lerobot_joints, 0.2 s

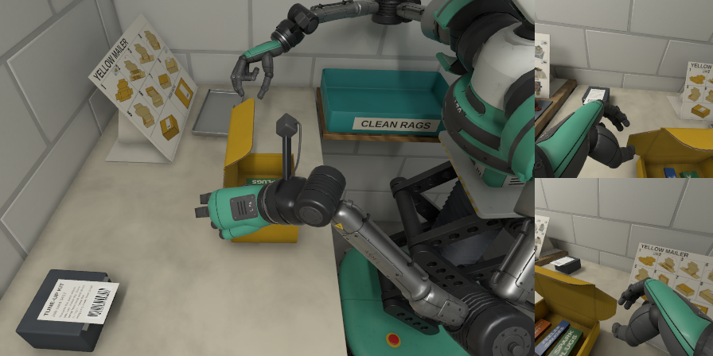R joints 76 68 -67 113 72 -41 52, 562 -160 210, 11 53 -84, 98 6 17, 32, tips 15 23 124, 23 70 125, 6 70 126, -10 40 66, -22 39 59. L joints 32 36 -4 113 49 -75 54, 575 210 207, 20 -64 -74, -95 -30 1, 32, tips 15 -23 125, 24 -70 126, 6 -70 125, -10 -41 66, -21 -39 59. Torso joints 227. Base. Camera 493 626 670, 2 -72 -69, -100 -4 2
{"right_j1.pos": 75.7, "right_j2.pos": 68.1, "right_j3.pos": -66.8, "right_j4.pos": 112.8, "right_j5.pos": 72.2, "right_j6.pos": -40.8, "right_j7.pos": 52.1, "right_grip.pos": 33, "right_thumb_x.pos": 15.2, "right_thumb_y.pos": 23.1, "right_thumb_z.pos": 124.5, "right_index_x.pos": 23.2, "right_index_y.pos": 69.9, "right_index_z.pos": 125.5, "right_middle_x.pos": 5.8, "right_middle_y.pos": 70.1, "right_middle_z.pos": 125.9, "right_ring_x.pos": -9.8, "right_ring_y.pos": 40.1, "right_ring_z.pos": 66.0, "right_little_x.pos": -21.6, "right_little_y.pos": 39.2, "right_little_z.pos": 59.2, "left_j1.pos": 31.5, "left_j2.pos": 35.7, "left_j3.pos": -4.1, "left_j4.pos": 112.6, "left_j5.pos": 48.6, "left_j6.pos": -74.6, "left_j7.pos": 53.6, "left_grip.pos": 33, "left_thumb_x.pos": 14.6, "left_thumb_y.pos": -23.4, "left_thumb_z.pos": 124.5, "left_index_x.pos": 23.7, "left_index_y.pos": -70.3, "left_index_z.pos": 125.6, "left_middle_x.pos": 5.9, "left_middle_y.pos": -70.1, "left_middle_z.pos": 124.9, "left_ring_x.pos": -9.7, "left_ring_y.pos": -40.8, "left_ring_z.pos": 65.6, "left_little_x.pos": -21.1, "left_little_y.pos": -39.4, "left_little_z.pos": 59.2, "t1.pos": 227.4, "forward.pos": 0.0, "left.pos": 0.0, "turn_left.pos": 0.0}

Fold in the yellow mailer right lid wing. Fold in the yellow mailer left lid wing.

{"right_j1.pos": 75.8, "right_j2.pos": 66.2, "right_j3.pos": -65.2, "right_j4.pos": 110.8, "right_j5.pos": 69.2, "right_j6.pos": -44.3, "right_j7.pos": 68.2, "right_grip.pos": 34, "right_thumb_x.pos": 15.4, "right_thumb_y.pos": 23.2, "right_thumb_z.pos": 124.5, "right_index_x.pos": 23.2, "right_index_y.pos": 69.3, "right_index_z.pos": 125.5, "right_middle_x.pos": 5.7, "right_middle_y.pos": 69.9, "right_middle_z.pos": 125.9, "right_ring_x.pos": -9.8, "right_ring_y.pos": 40.1, "right_ring_z.pos": 66.1, "right_little_x.pos": -21.4, "right_little_y.pos": 39.2, "right_little_z.pos": 59.3, "left_j1.pos": 31.5, "left_j2.pos": 35.7, "left_j3.pos": -4.2, "left_j4.pos": 112.6, "left_j5.pos": 48.5, "left_j6.pos": -74.6, "left_j7.pos": 53.6, "left_grip.pos": 34, "left_thumb_x.pos": 14.7, "left_thumb_y.pos": -23.4, "left_thumb_z.pos": 124.5, "left_index_x.pos": 23.1, "left_index_y.pos": -70.5, "left_index_z.pos": 125.8, "left_middle_x.pos": 5.9, "left_middle_y.pos": -70.1, "left_middle_z.pos": 124.9, "left_ring_x.pos": -9.7, "left_ring_y.pos": -40.8, "left_ring_z.pos": 65.6, "left_little_x.pos": -21.8, "left_little_y.pos": -39.5, "left_little_z.pos": 58.8, "t1.pos": 227.4, "forward.pos": 0.0, "left.pos": 0.0, "turn_left.pos": 0.0}
